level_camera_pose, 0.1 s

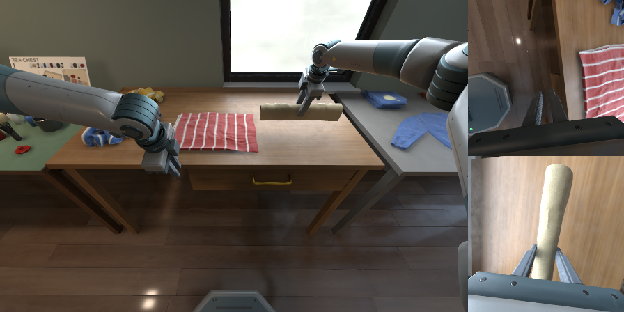R 297 413 705, 0 95 31, 0 31 -95, 47. L -190 440 371, 0 96 28, 0 -28 96, 20. Base. Head 0 45. Camera 1329, 0 71 70, 100 0 0
R574603426500595531500531405047 L452610343500596528500472596020 B500500500 E500500

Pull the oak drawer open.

R574603426500595531500531405037 L452610342 B493496500 E500499
